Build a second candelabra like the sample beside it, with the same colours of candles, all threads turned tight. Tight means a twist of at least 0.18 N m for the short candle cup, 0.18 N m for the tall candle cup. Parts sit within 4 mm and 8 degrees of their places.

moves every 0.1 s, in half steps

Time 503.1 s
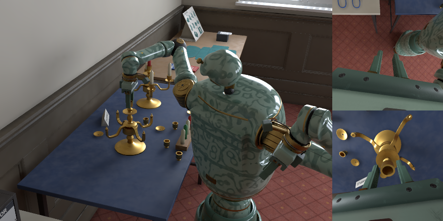C527 R462692633498600500481499402043e517634681 L574657457462590523552500585026e647657450

R500500500
hold
hold
hold
R502500501500500500460
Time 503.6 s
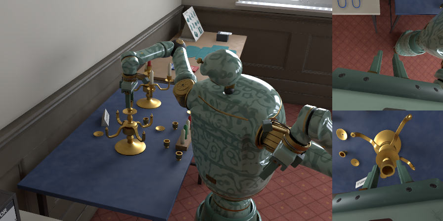C527 R462692633498600499481499402041e517635681 L574657457463590523552500585026e647657450

R502500501500500500460
R500498500500500500470
hold
R500500500500526500500
R500500500500572500500
R500500500498608499500e498512505
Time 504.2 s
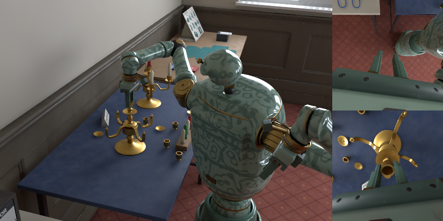C527 R462692633498600500459499409030e517635681 L574657457462590523552500585026e647657450

R500500500498620499500
R500500500498622499500e499518508
R500500500499622502500
R500500500499620502500e498518505
R500498500499620502500
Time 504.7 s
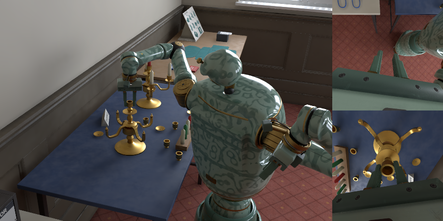C527 R462692633499600500400499494030e515639682 L574657457462590523552500585026e647657450

R500498500497620501500e496518505
R500498500499622502500
R500498500499622502500e494520504
R500498500500622500500
R500498500500620500500
